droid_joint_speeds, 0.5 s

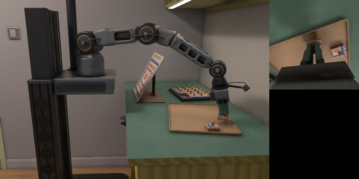R joints 23 75 46 1 46 -5, 668 -249 66, 20 -7 -98, -32 -95 0, 11. Torso joints 587. Base. Camera 238 -1207 406, 4 97 -24, 100 -4 0

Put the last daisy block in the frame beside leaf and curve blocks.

[-0.24, -0.47, 0.73, 0.00, -0.25, 0.02, 1.00, 0.000, 0.000, 0.000, 0.000]
